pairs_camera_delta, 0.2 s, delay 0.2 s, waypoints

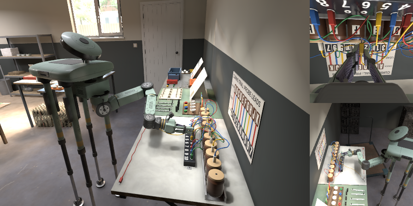R 206 157 1061, 98 19 -4, 11 -37 92, 11. Base. Camera 1501, -3 -93 -38

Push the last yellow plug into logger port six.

position x=+2 y=+30 z=+15 rotation rx=+0.0 ry=+0.8 rz=-2.1 grip=-11 | base forward=+0 left=+0 turn_left=+0.0
